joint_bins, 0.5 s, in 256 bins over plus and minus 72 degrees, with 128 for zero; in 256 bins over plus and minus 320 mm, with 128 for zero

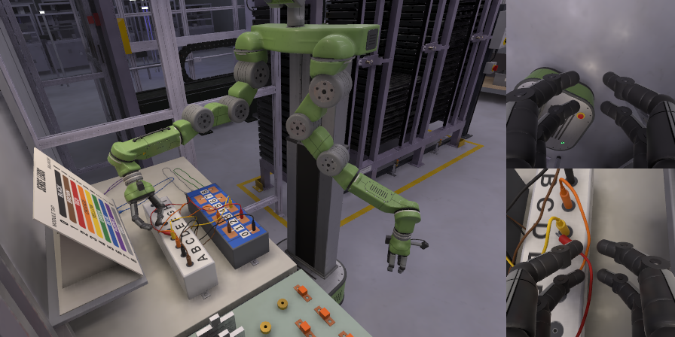R joints 0 42 39 8 71 -105 35, 680 -41 966, 4 61 -79, 100 -7 -1, 14, tips 19 -15 146, 18 14 146, -18 14 146, -18 -15 146. L joints 105 -34 66 37 157 81 -101, 4 490 670, 0 1 -100, 89 47 0, 24, tips 18 20 146, 18 -20 147, -18 -20 147, -18 20 147. Torso joints 740. Base. Camera 917 777 1586, -56 -67 -49, -75 66 -6

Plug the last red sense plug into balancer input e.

128 128 127 128 128 128 128 13 128 130 128 128 126 128 128 125 128 128 130 128 128 128 128 128 128 128 128 47 128 128 128 128 128 128 128 128 128 128 128 128 128 128 128 128
